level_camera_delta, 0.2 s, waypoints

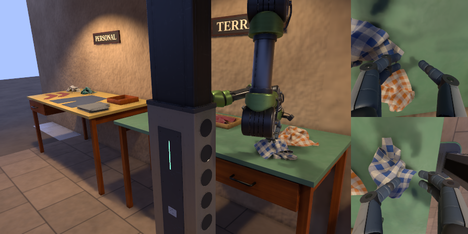R 457 443 1176, 0 100 0, -67 0 -75, 37, tips 0 -28 146, 12 26 146, -12 27 147. L 418 447 1386, 0 100 0, -41 0 91, 37, tips 0 28 145, 12 -26 147, -12 -26 147. Base. Camera 1355, -1 26 96, 100 4 0

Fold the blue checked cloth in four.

R497512509510498491499t500500499i500499500m500500499 L511512489489497494501t500500500i500500500m500500500 B500500500
